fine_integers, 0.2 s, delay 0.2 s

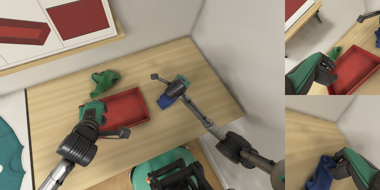R 513 -169 38, -2 -2 -100, 58 -81 0, 7, tips 16 37 123, 21 59 125, 4 59 125, -13 55 122, -28 56 109. L 467 192 178, 7 -2 -100, -97 21 -8, 18, tips 15 -30 124, 21 -63 125, 4 -63 125, -13 -64 122, -28 -66 109. Base. Camera 300 103 676, 35 -14 -93, -38 -93 0
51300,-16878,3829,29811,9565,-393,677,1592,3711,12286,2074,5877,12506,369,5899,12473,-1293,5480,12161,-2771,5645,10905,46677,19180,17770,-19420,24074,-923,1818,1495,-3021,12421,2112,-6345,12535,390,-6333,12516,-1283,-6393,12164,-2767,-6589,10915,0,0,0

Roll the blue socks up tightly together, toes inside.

52246,-17386,4629,27309,10904,918,0,1652,4350,12084,2068,5369,12370,372,5608,12382,-1294,5436,12114,-2763,5628,10905,46681,19176,17767,-19420,24072,-920,1812,1553,-3006,12424,2109,-6342,12536,453,-6389,12478,-1278,-6328,12125,-2759,-6629,10951,-1,-7,1
